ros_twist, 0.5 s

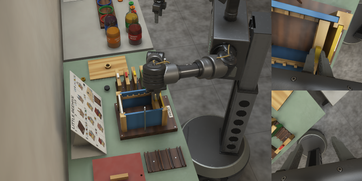R 448 -282 1089, 0 0 -100, -18 -98 0, 70. L 396 250 935, 0 0 -100, -94 -33 0, 11. Base. Camera 247 1534 2382, 14 -67 -73, -99 -17 -3

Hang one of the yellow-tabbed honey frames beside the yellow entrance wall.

right_twist: {linear: {x: 0.000, y: 0.000, z: 0.000}, angular: {x: 0.00, y: 0.00, z: 0.00}}
right_gripper: {position: 0.070}
left_twist: {linear: {x: 0.000, y: -0.001, z: -0.029}, angular: {x: 0.00, y: 0.00, z: 0.00}}
left_gripper: {position: 0.000}
cmd_vel: {linear: {x: 0.000, y: 0.000}, angular: {z: 0.000}}
